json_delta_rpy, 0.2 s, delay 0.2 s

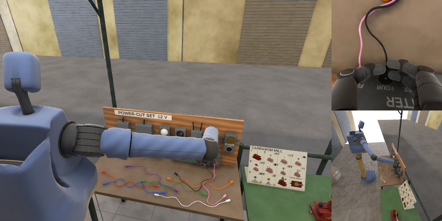R 699 -818 50, 14 -2 -99, 8 100 -1, 3, tips 0 -14 158, 15 9 159, -15 14 160. Base. Camera -593 -644 1197, 88 11 -46, 11 -99 -1

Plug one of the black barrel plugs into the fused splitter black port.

{"arm": {"position": {"x": 2.6, "y": -0.6, "z": -0.5}, "grip": 0.00}}
